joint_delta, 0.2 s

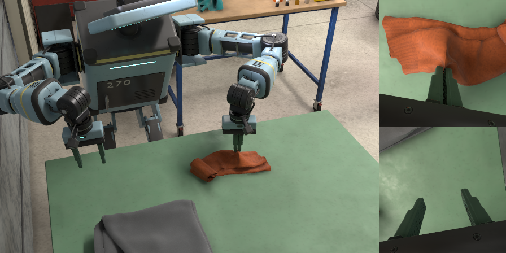R joints 129 39 -82 86 99 -98 -123, 573 -216 174, 2 11 -99, -15 -98 -11, 58. L joints 132 52 -103 104 95 -83 34, 514 279 59, 1 0 -100, -29 -96 0, 2. Torso joints 351. Base. Camera 1702 -267 1091, -77 24 -59, 30 95 0

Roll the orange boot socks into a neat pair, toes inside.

L502493505490505493484501
